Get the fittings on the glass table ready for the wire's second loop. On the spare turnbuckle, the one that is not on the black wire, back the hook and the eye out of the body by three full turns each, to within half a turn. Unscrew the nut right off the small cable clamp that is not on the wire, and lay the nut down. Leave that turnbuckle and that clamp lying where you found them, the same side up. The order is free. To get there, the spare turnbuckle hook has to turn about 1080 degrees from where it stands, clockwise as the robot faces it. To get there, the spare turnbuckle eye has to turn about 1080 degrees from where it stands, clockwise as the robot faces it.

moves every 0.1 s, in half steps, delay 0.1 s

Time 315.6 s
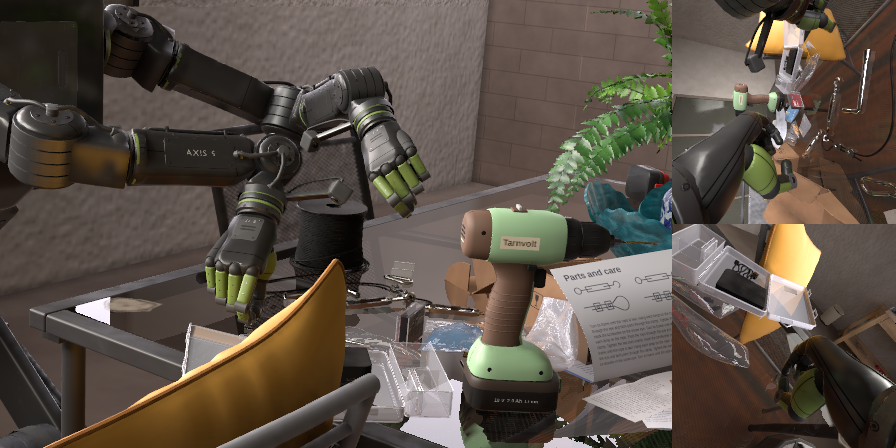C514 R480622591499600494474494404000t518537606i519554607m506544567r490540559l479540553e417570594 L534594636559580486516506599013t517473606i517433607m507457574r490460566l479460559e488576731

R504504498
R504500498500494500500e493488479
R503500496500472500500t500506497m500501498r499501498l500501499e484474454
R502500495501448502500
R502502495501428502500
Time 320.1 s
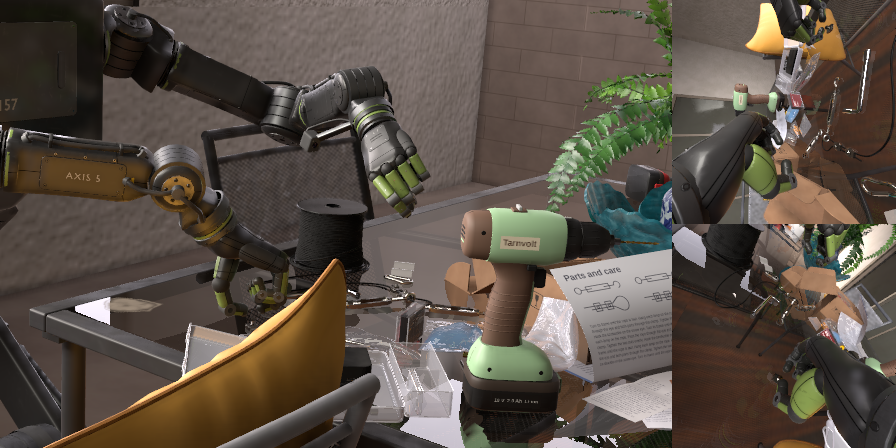C514 R482620591504600501594496534004t517533606i518561608m506543573r490540565l479539559e387565561 L534594636559580486516506599013t517473606i517433607m507457574r490460566l479460559e488576732

R501502497502570499500
R503502496502572499500
R503504496500582500500
R501504497500596500500e538516527
R501504497500606500500
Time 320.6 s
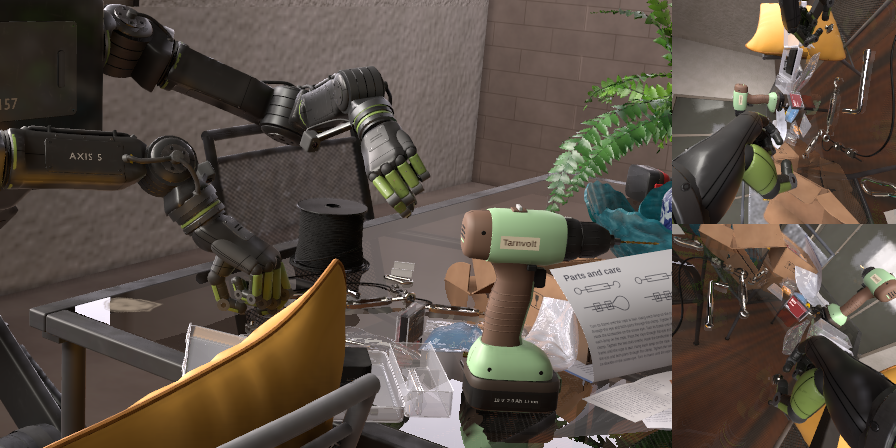C514 R481620591504600498594495465004t517533606i518561608m506543574r490540566l479539560e391569564 L534594636559580486516506599013t517473606i517433607m507457574r490460566l479460559e488576732

R501504497500610500500
R502504499501610502500e574514569
R502506499499612503500
R500508500499608503500
R499512503500604504500e567490584
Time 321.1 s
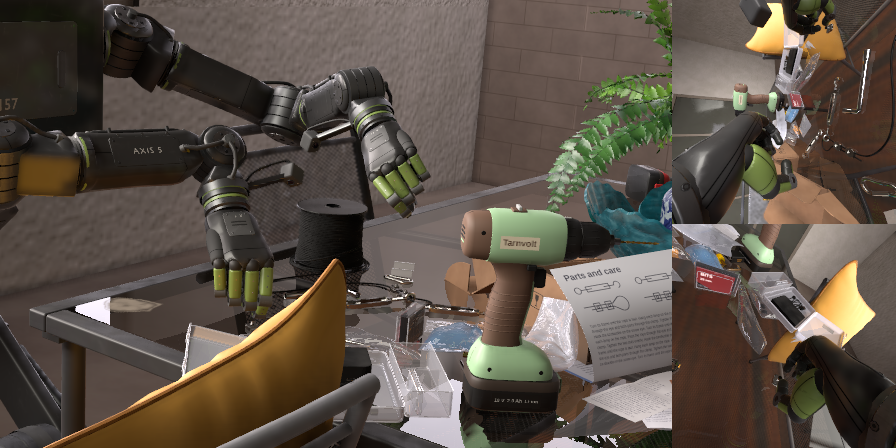C514 R481620591502600495519495402004t517533606i518561608m506543574r490540566l479539560e410574584 L534594636559580486516506599013t517473606i517433607m507457574r490460566l479460559e488576732

R501512502502580504500e551470561
R503512501500540500500e522476524
R502512499
R501510497501500502500
R504506498
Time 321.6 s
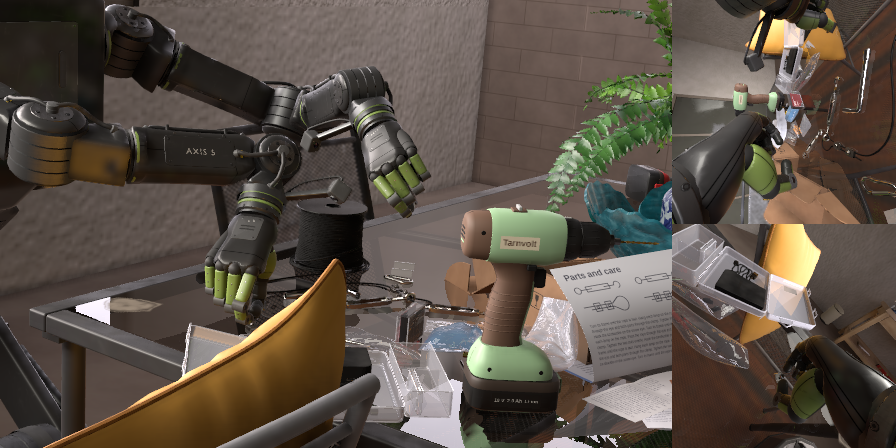C514 R480622591499600495473495404004t517533606i518561608m506543574r490540566l479539560e417569593 L534594636559580486516506599013t517473606i517433607m507457574r490460566l479460559e488576731

hold
hold
R504504500t500504500i501495500
R507504501e501490493
R506504499i501495500
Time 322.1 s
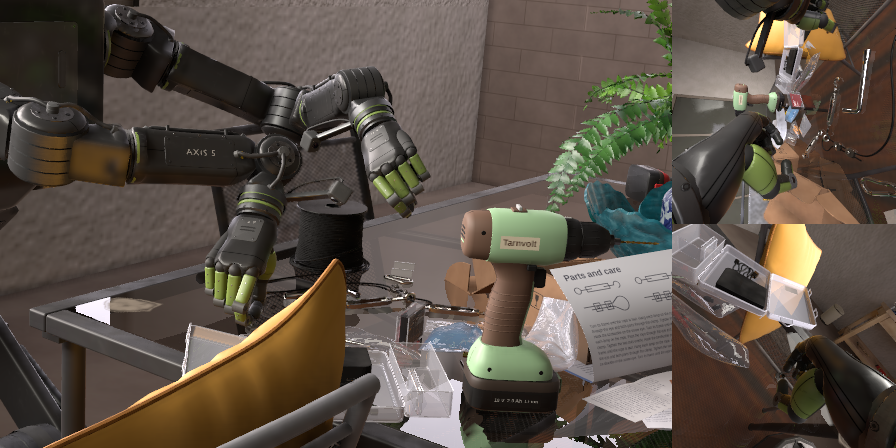C514 R480622592499600495474495404001t517535606i518558608m506544574r490540566l479539560e418569594 L534594636558580486516506599013t517473606i517433607m507457574r490460566l479460559e488576731

Rt500502501i500495500
Ri500498500
Rt500499499i500499499
Rt501501497i501497497m500500498r500500498l500500498
Rt501503497i501495497m500500497r500500497l501500497
